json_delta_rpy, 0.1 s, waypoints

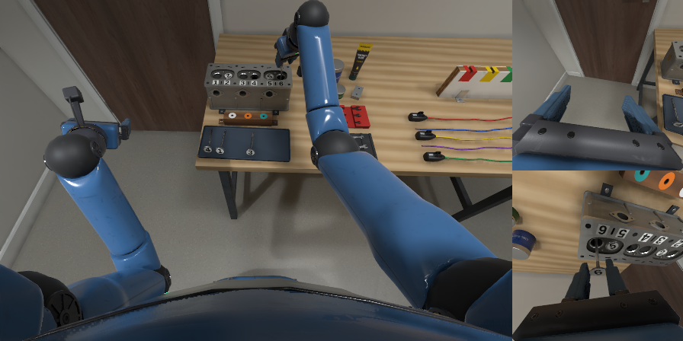R 799 -111 177, 52 16 -84, -35 94 -4, 30. L 514 366 211, 80 29 -53, 15 -94 -29, 94. Camera 98 -2 671, 51 -1 -86, -3 -100 0

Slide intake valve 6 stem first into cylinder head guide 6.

{"right": {"position": {"x": 0.5, "y": -0.2, "z": -6.2}, "rotation": {"roll": 0.7, "pitch": 0.1, "yaw": 0.4}, "grip": 0.00}, "left": {"position": {"x": -0.1, "y": 0.0, "z": 0.1}, "rotation": {"roll": 0.2, "pitch": 0.1, "yaw": -0.3}}}
